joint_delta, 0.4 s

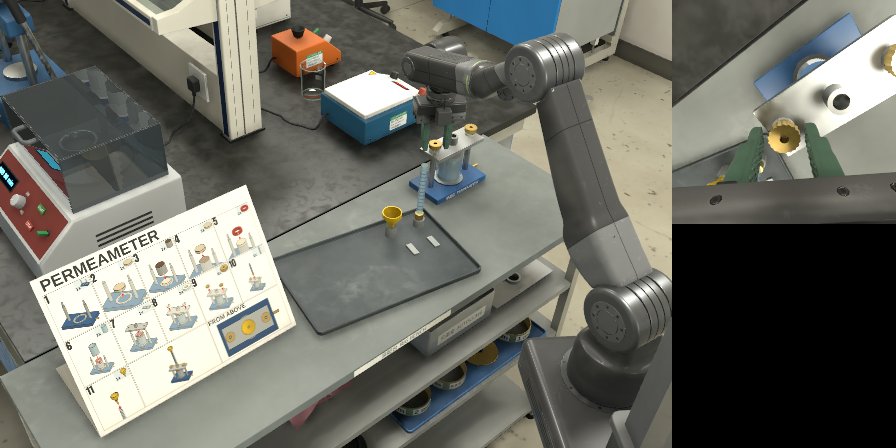R joints -27 51 56 0 74 -158, 654 230 146, 0 0 -100, 9 -100 0, 39. Torso joints 478. Base. Camera -779 572 1140, 76 -6 -65, -7 -100 1

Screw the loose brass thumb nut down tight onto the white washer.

R500502497500502500482 B500500500
